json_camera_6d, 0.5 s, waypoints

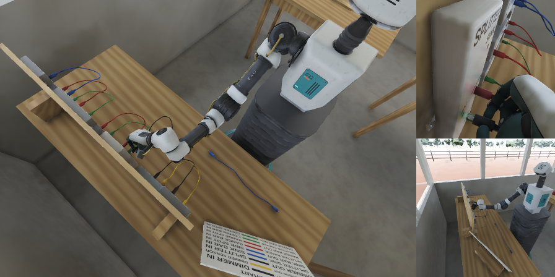R -316 49 856, -41 56 72, -74 -66 9, 3, tips 19 33 107, 18 57 108, 7 45 62, -10 43 56, -22 42 51. Base. Camera 1009, 11 -38 -92
{"arm": {"position": [-0.316, 0.049, 0.856], "rotation": [-0.529, 0.498, -0.687, -0.743, -0.664, 0.090], "gripper": 0.003, "thumb": [0.019, 0.033, 0.107], "index": [0.018, 0.057, 0.108], "middle": [0.007, 0.045, 0.062], "ring": [-0.010, 0.043, 0.056], "little": [-0.022, 0.042, 0.051]}, "base": [0.000, 0.000, 0.000]}

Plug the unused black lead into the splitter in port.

{"arm": {"position": [-0.323, 0.058, 0.851], "rotation": [-0.536, 0.484, -0.692, -0.733, -0.674, 0.096], "gripper": 0.000, "thumb": [0.019, 0.038, 0.105], "index": [0.019, 0.051, 0.105], "middle": [0.006, 0.045, 0.063], "ring": [-0.010, 0.042, 0.056], "little": [-0.022, 0.041, 0.051]}, "base": [0.000, 0.000, 0.000]}
